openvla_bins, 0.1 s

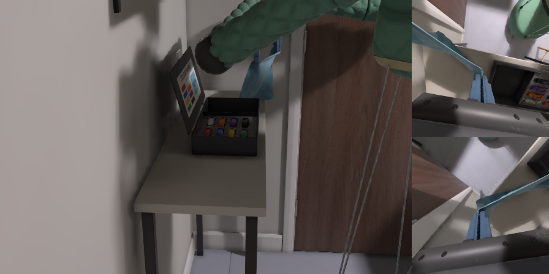R 288 -356 2024, 2 94 35, -71 26 -65, 3. L 191 -292 1884, 1 93 36, -13 36 -92, 3. Base. Camera 593, -2 -93 -35

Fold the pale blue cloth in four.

130 121 131 127 115 123 0 141 122 124 127 116 122 12 128 128 128
